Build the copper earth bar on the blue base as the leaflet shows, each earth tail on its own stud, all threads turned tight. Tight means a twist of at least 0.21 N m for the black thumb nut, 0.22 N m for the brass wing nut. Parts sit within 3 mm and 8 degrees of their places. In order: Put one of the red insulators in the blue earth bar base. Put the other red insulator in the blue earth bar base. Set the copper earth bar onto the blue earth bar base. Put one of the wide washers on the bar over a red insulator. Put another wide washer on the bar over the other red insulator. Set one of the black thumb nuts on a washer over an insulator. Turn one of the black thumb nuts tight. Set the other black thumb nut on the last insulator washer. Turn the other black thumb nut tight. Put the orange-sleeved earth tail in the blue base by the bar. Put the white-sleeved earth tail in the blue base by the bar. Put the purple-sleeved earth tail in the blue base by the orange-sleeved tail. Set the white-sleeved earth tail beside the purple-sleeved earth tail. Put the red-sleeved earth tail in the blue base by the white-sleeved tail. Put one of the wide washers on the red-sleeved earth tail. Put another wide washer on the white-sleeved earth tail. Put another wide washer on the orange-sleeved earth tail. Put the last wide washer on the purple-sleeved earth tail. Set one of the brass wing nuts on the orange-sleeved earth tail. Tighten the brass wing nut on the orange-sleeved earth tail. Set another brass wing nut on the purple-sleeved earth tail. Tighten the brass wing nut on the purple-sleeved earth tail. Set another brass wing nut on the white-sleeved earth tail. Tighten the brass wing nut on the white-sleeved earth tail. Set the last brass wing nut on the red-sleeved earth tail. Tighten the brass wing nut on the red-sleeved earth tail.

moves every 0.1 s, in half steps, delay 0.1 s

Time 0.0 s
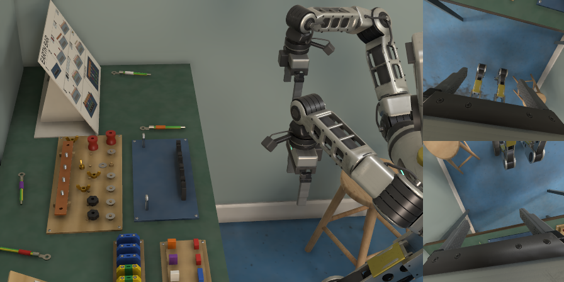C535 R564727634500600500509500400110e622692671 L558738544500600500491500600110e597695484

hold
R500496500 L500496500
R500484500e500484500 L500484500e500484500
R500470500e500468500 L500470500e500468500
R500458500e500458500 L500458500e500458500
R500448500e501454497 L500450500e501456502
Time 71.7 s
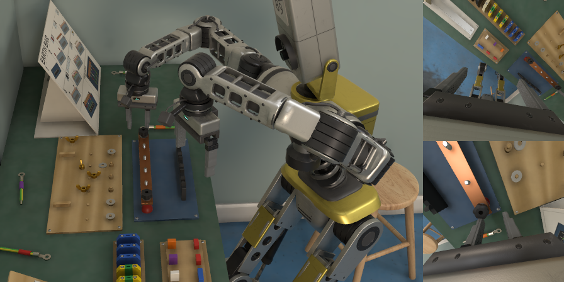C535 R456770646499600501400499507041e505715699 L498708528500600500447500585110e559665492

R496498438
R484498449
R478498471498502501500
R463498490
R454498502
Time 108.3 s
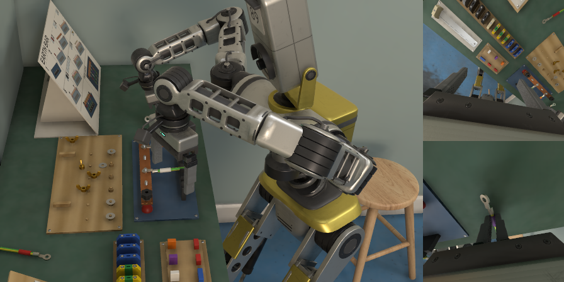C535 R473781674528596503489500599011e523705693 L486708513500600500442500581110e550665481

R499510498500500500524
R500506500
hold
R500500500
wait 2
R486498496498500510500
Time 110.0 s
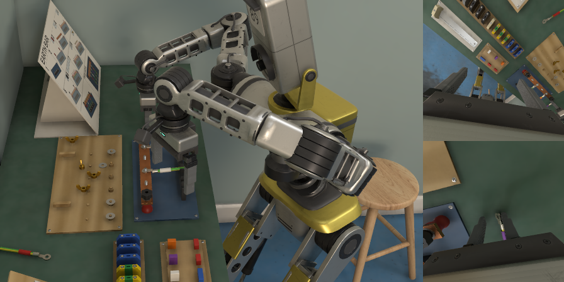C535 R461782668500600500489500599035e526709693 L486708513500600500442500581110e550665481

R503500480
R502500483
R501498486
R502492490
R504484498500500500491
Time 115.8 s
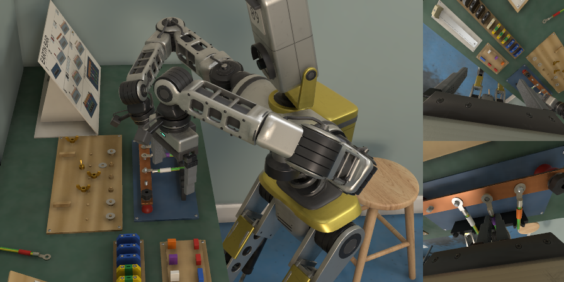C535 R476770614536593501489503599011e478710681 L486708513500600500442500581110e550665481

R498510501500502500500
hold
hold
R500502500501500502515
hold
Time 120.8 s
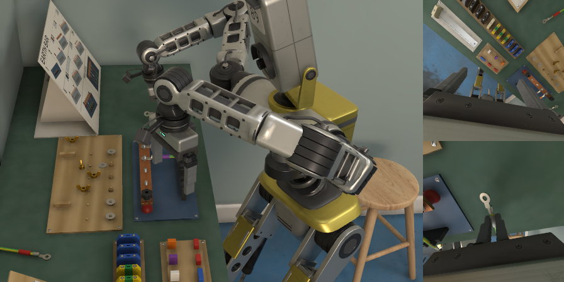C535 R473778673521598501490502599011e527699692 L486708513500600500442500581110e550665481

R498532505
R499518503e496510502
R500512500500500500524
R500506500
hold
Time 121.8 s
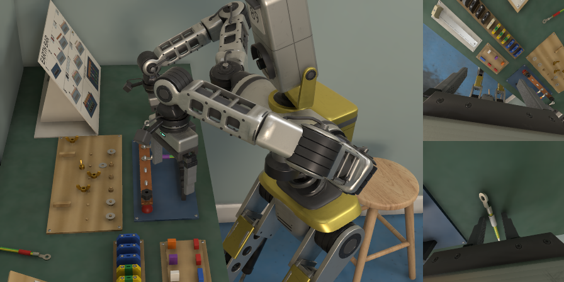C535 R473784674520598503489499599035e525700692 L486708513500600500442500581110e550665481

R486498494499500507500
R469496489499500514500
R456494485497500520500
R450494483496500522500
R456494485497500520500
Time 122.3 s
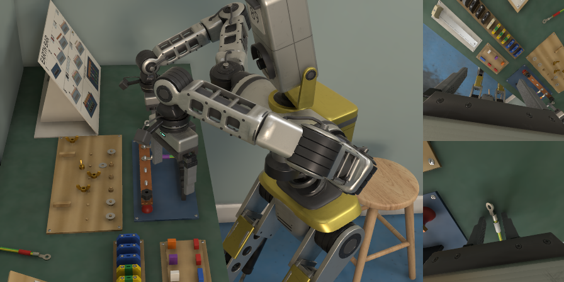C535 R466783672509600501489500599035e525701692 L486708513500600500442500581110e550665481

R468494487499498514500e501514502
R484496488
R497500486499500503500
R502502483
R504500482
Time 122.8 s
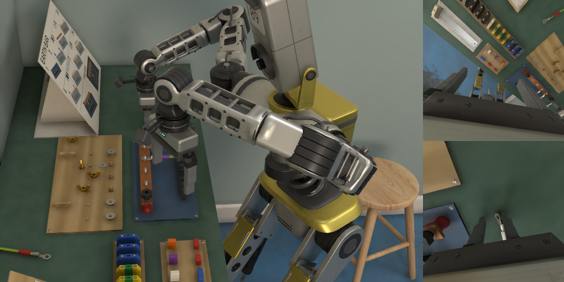C535 R461782668500600500489500599035e524704693 L486708513500600500442500581110e550665481

R502500483
R502500483
R502500483
R502498483
R502492490
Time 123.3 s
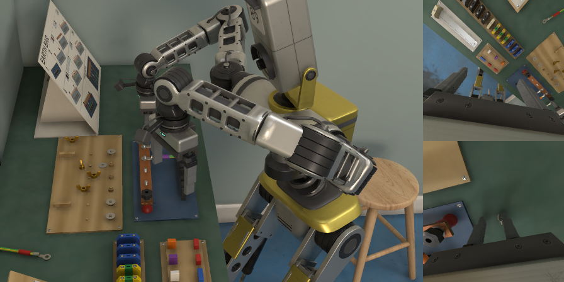C535 R461782663500600500489500599035e523703693 L486708513500600500442500581110e550665481

R502484499499500498491
R516484509501498488500
R533488519504494478500
R543494525506492469500e488490499
R543496525505492468500
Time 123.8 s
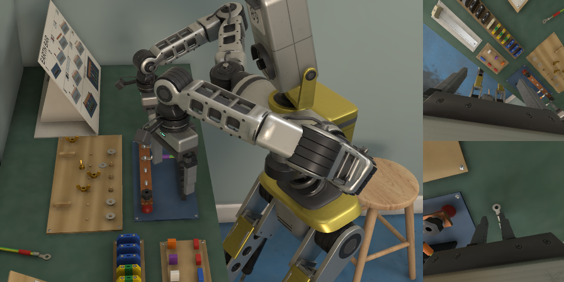C535 R467778666514599503485500599026e522701693 L486708513500600500442500581110e550665481

R533498519503494476500
R520500512501496486500
R510502506501498493500
hold
hold
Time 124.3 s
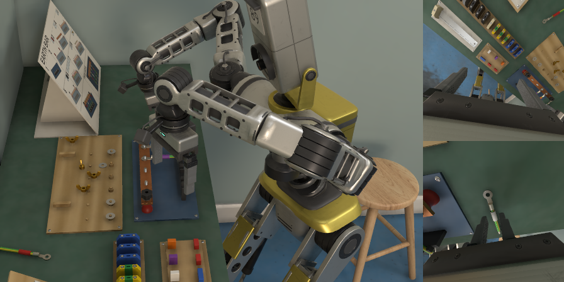C535 R472778669527596505482500598026e520700692 L486708513500600500442500581110e550665481

hold
R505516502502498499500
R510530502
R509528500
R504516500
hold
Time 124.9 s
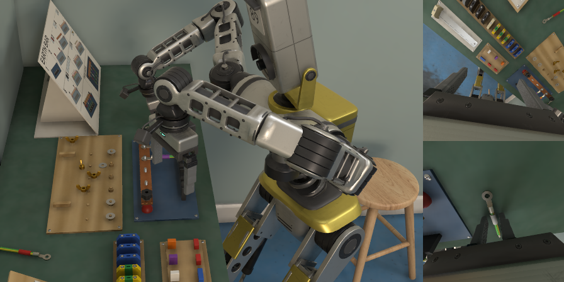C535 R474783669527596506481500598026e519700692 L486708513500600500442500581110e550665481

hold
R501500502500500500482
hold
R500500500
hold
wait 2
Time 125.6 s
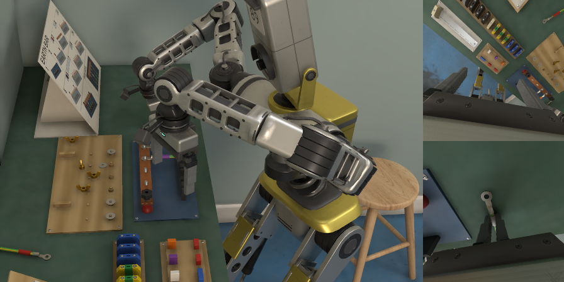C535 R474784669527596506481500598011e519700692 L486708513500600500442500581110e550665481

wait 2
R500484500
R499468498e513498500
R498450492e516498500
R495438478500502500500e509496500
R497432447e493496499
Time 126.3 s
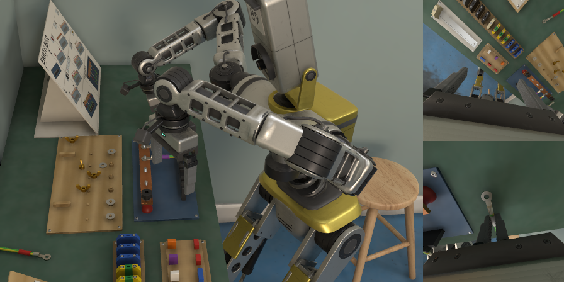C535 R474775668527596505481500598011e521699692 L486708513500600500442500581110e550665481

R497436418500504500500e470502500
R499448396e445510500
R499462385500504500500
R502474381
R506482379499504498500
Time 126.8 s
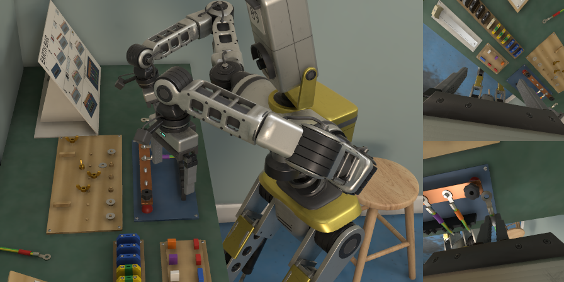C535 R473762646526596505484499599011e511700692 L486708513500600500442500581110e550665481

R506490376499504498500
R509498377499504498500
R511506381500504500500
R514514386500504500500
R514526408
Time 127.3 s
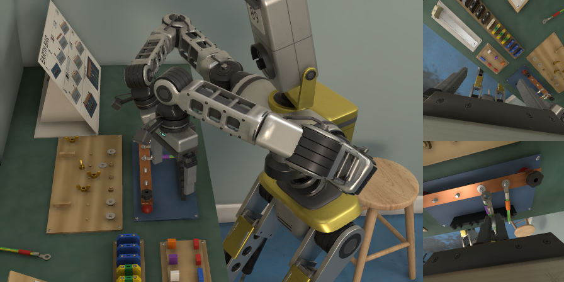C535 R475760611527596505487498599011e471711676 L486708513500600500442500581110e550665481

R513536439497504499500
R509532470
R502524492
hold
R498504501
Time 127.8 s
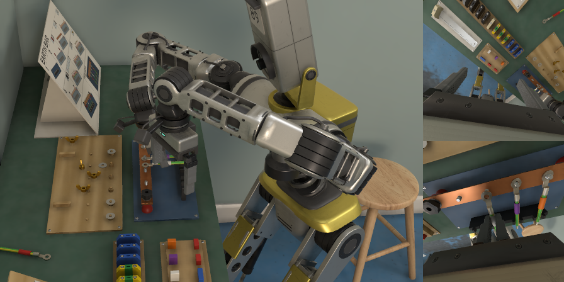C535 R478767600528596504489499599011e464716670 L486708513500600500442500581110e550665481

hold
hold
R500502500
R500504500
R500506500
R500510500
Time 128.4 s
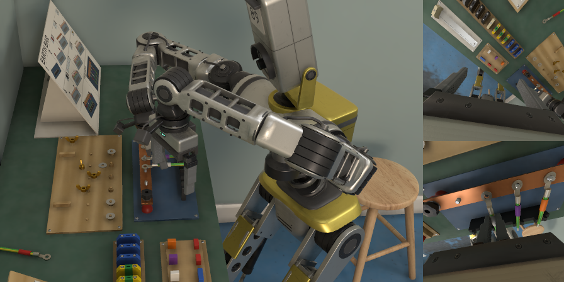C535 R478768600528596504489499599011e464716670 L486708513500600500442500581110e550665481

R500512500501498502500
R500510500
R500510500500500500500
R500512500
R500510500
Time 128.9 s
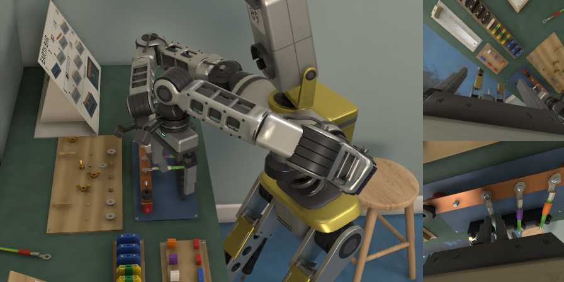C535 R478771600527596504488499599011e464717670 L486708513500600500442500581110e550665481

hold
hold
R500500500
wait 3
R500500500500500500515
hold
hold
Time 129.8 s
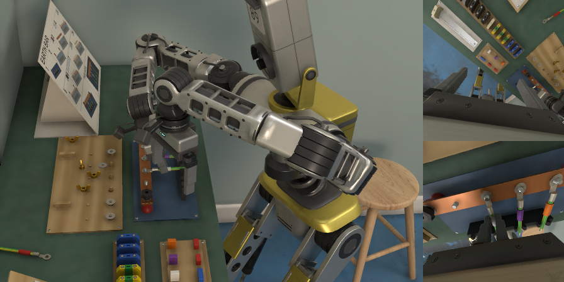C535 R477772600527596504489499599026e464717670 L486708513500600500442500581110e550665481

hold
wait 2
R497488499
R491474496498496501500
R474466482494476506500
R456466465489454508500
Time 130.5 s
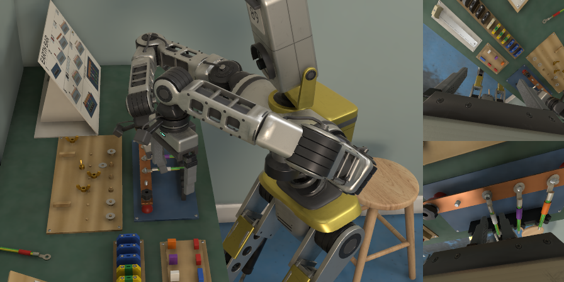C535 R477769599527596504488500599026e464716669 L486708513500600500442500581110e550665481

R436474444485432510500
R423482428484418513500
R415488418484410513500
R413492413487408514500
R413496413490406515500e463502411
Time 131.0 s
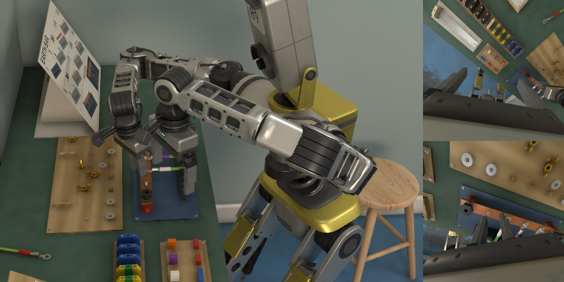C535 R457763582513599504425507566026e451722647 L486708513500600500442500581110e550665481

R411500414492406515500e472500413
R411502414497406515500e478500412
R410506412500404516500e483494414
R410508412501404515500
R411510414506406515500
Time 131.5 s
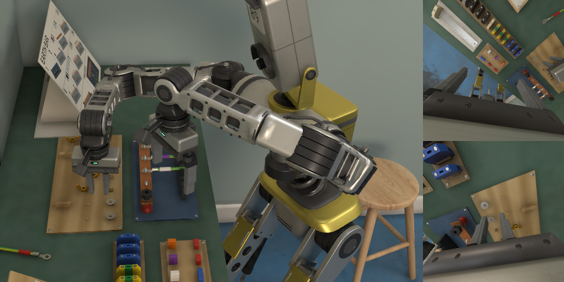C535 R433763558497600505401497483026e445721623 L486708513500600500442500581110e550665481

R411512414508406516500
R411516414510406515500
R411522418515408515500
R415526425517412516500
R428532441516424514500
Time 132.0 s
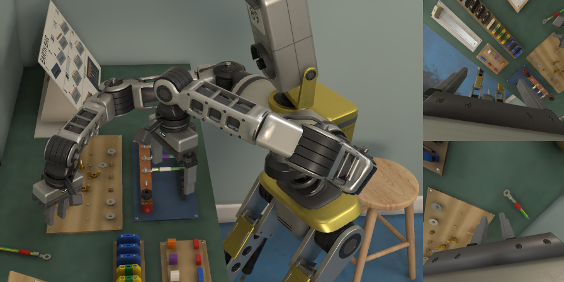C535 R410767536480598506449495414026e448717597 L486708513500600500442500581110e550665481

R445536461513442511500
R467534481506466508500
R484526495502488504500
R494514501
hold
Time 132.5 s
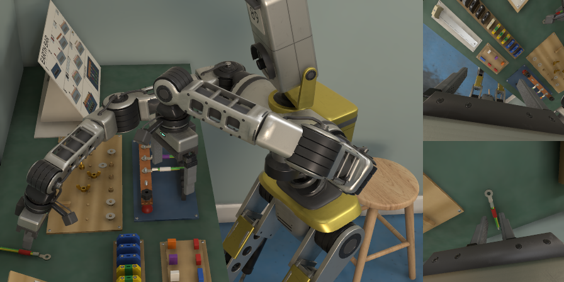C535 R400774528473596505483500402026e451719588 L486708513500600500442500581110e550665481

hold
R489530501
R483554502499502498500
R488548502
R494520501
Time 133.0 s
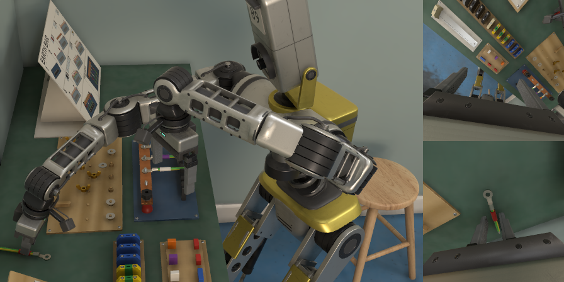C535 R398782529473596505482500402026e453722586 L486708513500600500442500581110e550665481

R498506501
hold
hold
R500500500500500500482
hold
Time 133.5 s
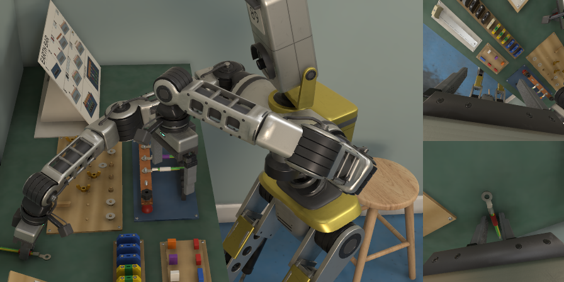C535 R398783529473596505482500402026e453723586 L486708513500600500442500581110e550665481

hold
hold
hold
hold
R500484500
R503468501498502501500
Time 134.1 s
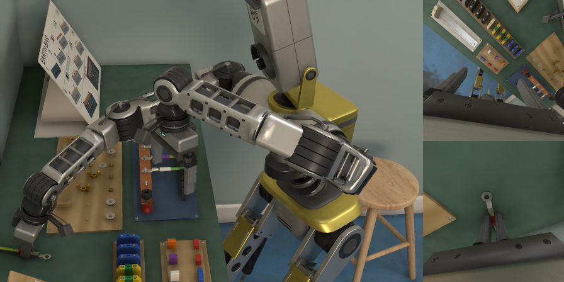C535 R398783529473596505482500402011e453723586 L486708513500600500442500581110e550665481

R515454510494522497500
R530448522487548493500
R553448540483568489500
R577454554481582485500
R590460563484590483500
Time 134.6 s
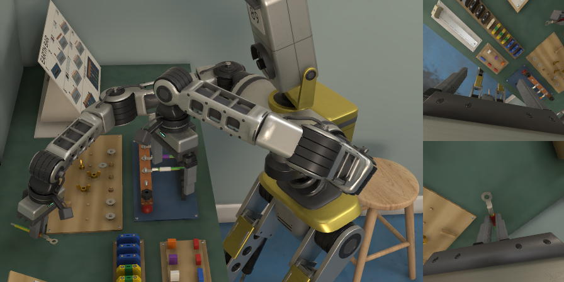C535 R409769537481598503439491421011e447719601 L486708513500600500442500581110e550665481

R597468566487594484500
R599474570489594483500
R600478571492594481500
R600482569497596481500e501500574
R602486568499596482500e505494572
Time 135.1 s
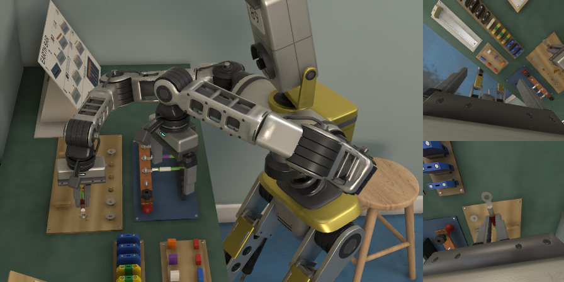C535 R432762553497600502401497488011e445721620 L486708513500600500442500581110e550665481

R603488570502596483500
R601492571506596481500
R601496571510594481500
R600498569512594480500
R599504567515592481500
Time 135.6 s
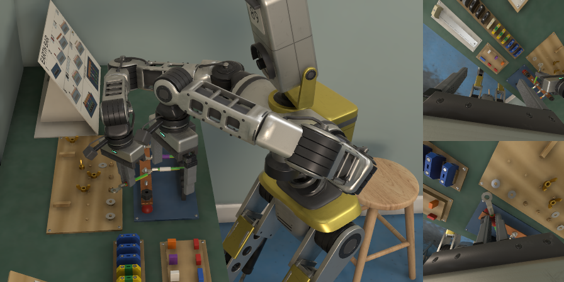C535 R462760573515599502434509575011e449720643 L486708513500600500442500581110e550665481

R595510563517588482500
R577520550517574484500
R556530536514558488500
R530530518509532491500
R510522506503512496500
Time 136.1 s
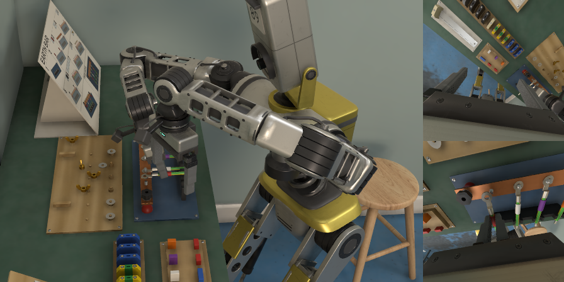C535 R479765585527596501487503599011e454720655 L486708513500600500442500581110e550665481

R500512500
R500504500
hold
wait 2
R496502502502500499500
R494504501
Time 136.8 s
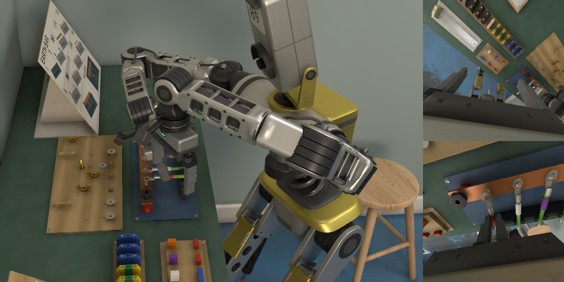C535 R479767585528596501489502599011e455721656 L486708513500600500442500581110e550665481

R496508500
R500512500
R501512502
R500512500501500502500
R500512500
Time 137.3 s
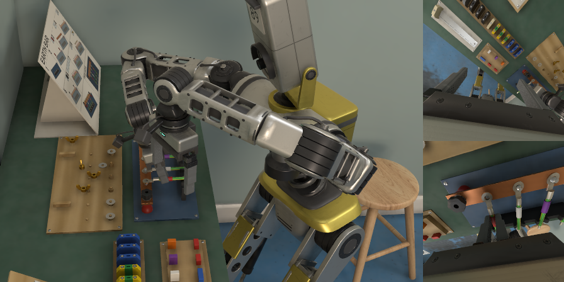C535 R479770586528596502489501599011e455722656 L486708513500600500442500581110e550665481

R500510500
R500506500
hold
hold
R500500500500500500515
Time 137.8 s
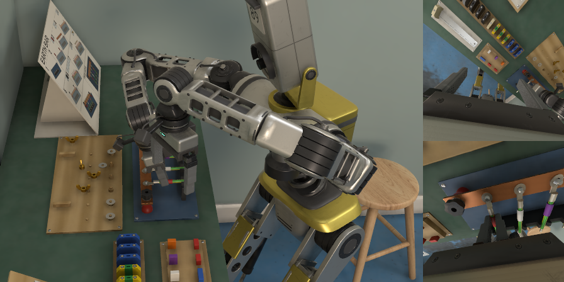C535 R479771586528596502489501599011e455723656 L486708513500600500442500581110e550665481

hold
hold
hold
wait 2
R496486500
R489470497500500500509
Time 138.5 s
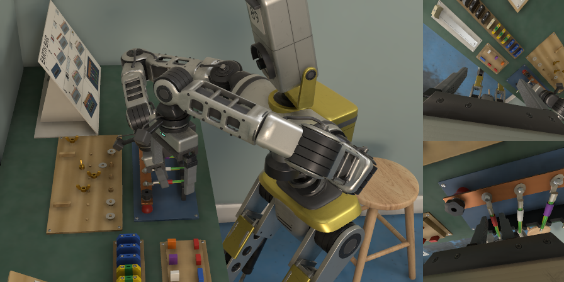C535 R479771586528596502489501599026e455723656 L486708513500600500442500581110e550665481

R472460486500500504500e488480486
R450462470499500512500e481484469
R424478448499500519500
R405498428498500522500
R396520420499500523500
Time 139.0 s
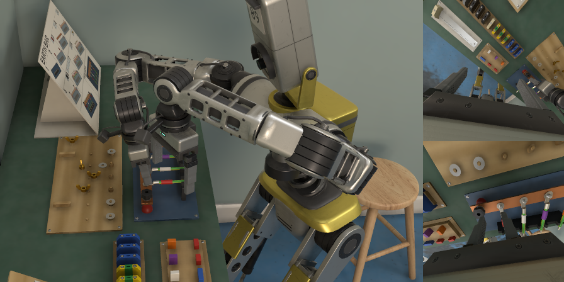C535 R463764575516599501489501599035e450720646 L486708513500600500442500581110e550665481

R401536421499500523500
R424546439498500522500
R449548459498498517500
R473540478498500510500
R492528493
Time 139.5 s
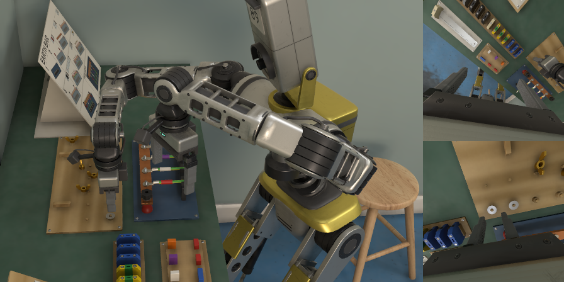C535 R445774561501600500489500599035e447725633 L486708513500600500442500581110e550665481

R500514500
hold
R500502500
hold
R498502501
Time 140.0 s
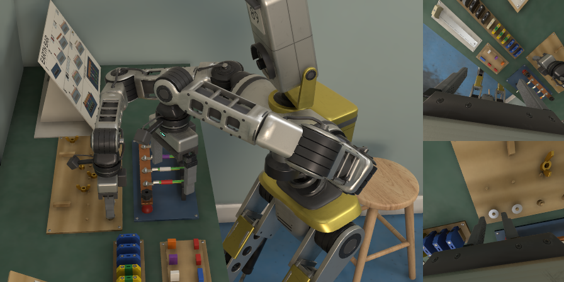C535 R445776561501600500489500599035e447726633 L486708513500600500442500581110e550665481

R498514501
R498526501501500502500
R498524501
R500516500
R499510498
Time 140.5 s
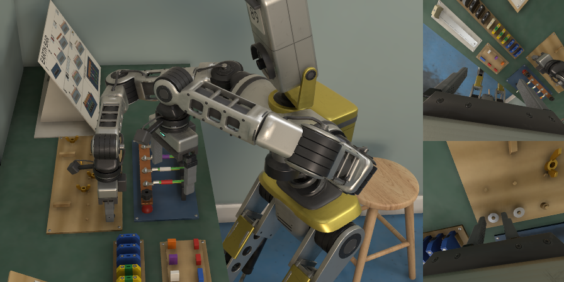C535 R444780561500600501489499599035e447727633 L486708513500600500442500581110e550665481

R499506498
R500502500
hold
R500500500498500501466
R500500500
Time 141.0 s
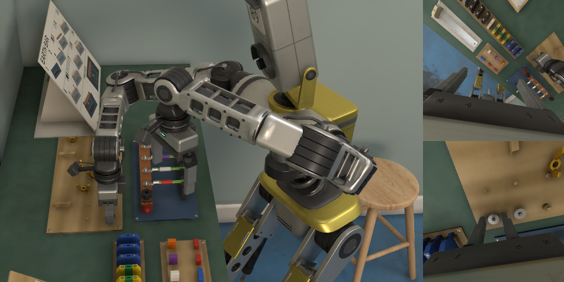C535 R444781561500600500489500599030e447728633 L486708513500600500442500581110e550665481

hold
hold
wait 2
R500486500
R501470502
R511452512
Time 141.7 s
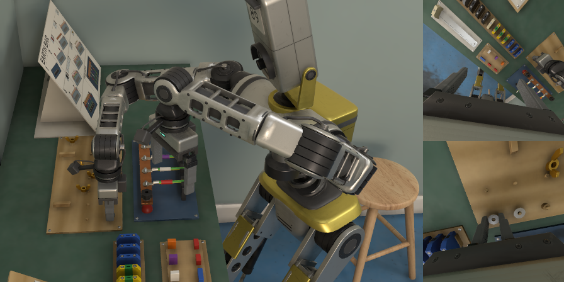C535 R444779561499600500489500599023e447727633 L486708513500600500442500581110e550665481

R524440528
R541428542e503462535
R549420553
R548434551
R539456543
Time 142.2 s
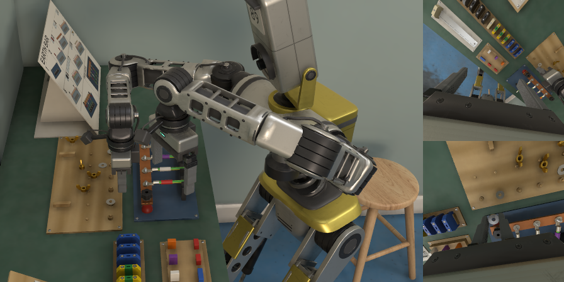C535 R453761571499600499489501599023e448719641 L486708513500600500442500581110e550665481

R521486523
R506508508
hold
R500506500
hold
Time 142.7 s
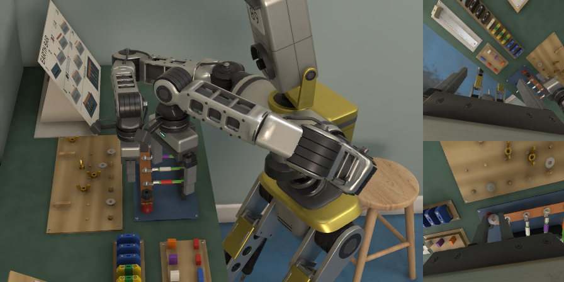C535 R457759575499600500489500599023e449718646 L486708513500600500442500581110e550665481

hold
R499500498
R497500495500498500500 B499500499
R492500493 L498500501 B496500498
R488500490 L497500504 B493500496
R485498485 L498500505500502500500 B490500494
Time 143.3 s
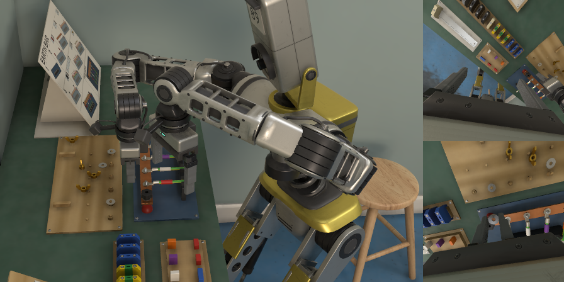C535 R457760575499600500489500599023e451718646 L487708514500600500442500581110e550665482

R481498481500498500500 L497500504 B488500493
R479500477 L497500504 B486500492
R478500476500498500500 B485500492
R477500474500498500500 L499500503 B485500492
R479500473500496500500 B486500492
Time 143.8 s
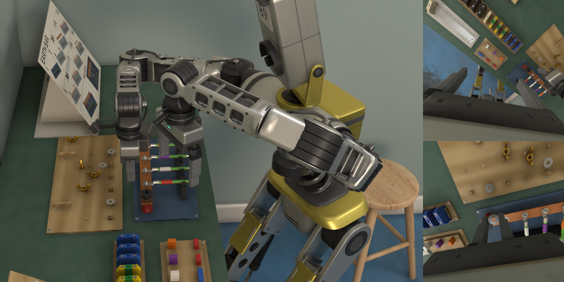C535 R457759576500600500490500600023e456719647 L490708522500600500445500584110e553665487

R480500475 B487500492
R481500478498498501500 L499500498 B489500493
R486500478498498501500 L501500497 B491500495
R490500481500496500500 L503500496 B493500496
R495500487 L503500496
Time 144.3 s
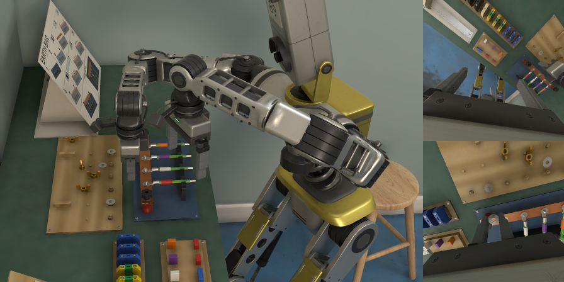C535 R457759577500600500490500600023e460719647 L493708526500600500447500585110e555665490

R498500492 L503500496
R499500494 L502500495500498500500
hold
R502500499500498500500
hold
